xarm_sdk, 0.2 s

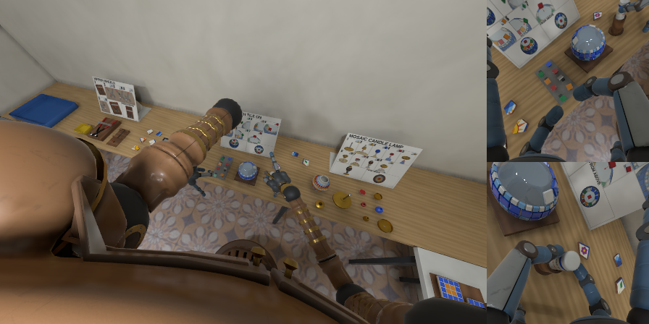R 627 -4 118, 65 36 -67, 49 -87 0, 29, tips 0 -23 179, 143 0 160, 0 25 180, -143 0 160. L 483 368 210, 64 -38 -67, -15 -92 37, 29, tips 0 25 163, 144 0 159, 0 -24 163, -144 0 160. Base. Head 18 57. Camera 103 22 1040, 51 17 -84, 31 -95 0
right.set_servo_cartesian([627.0, -4.1, 117.5, -179.8, -47.9, 29.1])
right.set_gripper_position(125)
right.move_thumb(0.0, -23.3, 179.2)
right.move_index(143.2, -0.1, 160.1)
right.move_middle(0.1, 25.0, 179.6)
right.move_ring(-143.0, -0.1, 160.3)
left.set_servo_cartesian([483.0, 367.9, 210.3, 151.0, -40.2, 10.2])
left.set_gripper_position(128)
left.move_thumb(0.0, 24.8, 162.9)
left.move_index(144.1, 0.0, 159.4)
left.move_middle(0.0, -24.3, 162.8)
left.move_ring(-143.8, 0.0, 159.6)
base.move(0.0, 0.0, 0.0)
head.move(17.9, 57.3)

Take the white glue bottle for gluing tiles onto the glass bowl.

right.set_servo_cartesian([626.9, -4.1, 117.3, -179.8, -47.9, 29.1])
right.set_gripper_position(59)
right.move_thumb(0.0, -20.3, 177.2)
right.move_index(145.1, -0.1, 158.3)
right.move_middle(0.1, 18.5, 176.2)
right.move_ring(-145.0, -0.1, 158.4)
left.set_servo_cartesian([482.7, 367.7, 209.9, 151.0, -40.2, 10.2])
left.set_gripper_position(130)
left.move_thumb(0.0, 24.7, 162.9)
left.move_index(146.2, 0.0, 157.4)
left.move_middle(0.0, -24.6, 163.0)
left.move_ring(-147.0, 0.0, 156.4)
head.move(17.8, 57.3)
